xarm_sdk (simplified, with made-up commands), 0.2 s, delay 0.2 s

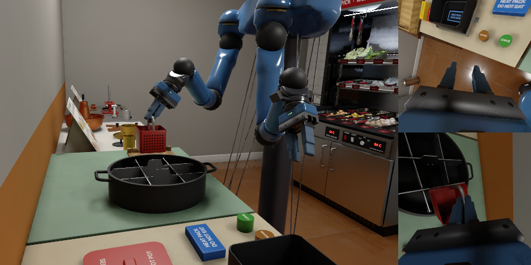R 538 281 1032, 57 32 -76, 78 9 62, 8. L 202 671 1005, 16 59 -79, 26 -80 -54, 38. Base. Camera 656 1339 1210, -26 -94 -21, -97 26 4
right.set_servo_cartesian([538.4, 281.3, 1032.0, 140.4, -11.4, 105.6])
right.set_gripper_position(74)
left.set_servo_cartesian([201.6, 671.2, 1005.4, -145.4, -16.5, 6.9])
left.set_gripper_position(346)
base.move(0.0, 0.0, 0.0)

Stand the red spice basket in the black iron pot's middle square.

right.set_servo_cartesian([531.7, 288.6, 1033.6, 140.4, -11.6, 105.8])
right.set_gripper_position(0)
left.set_servo_cartesian([201.7, 670.8, 1005.7, -145.4, -16.5, 6.9])
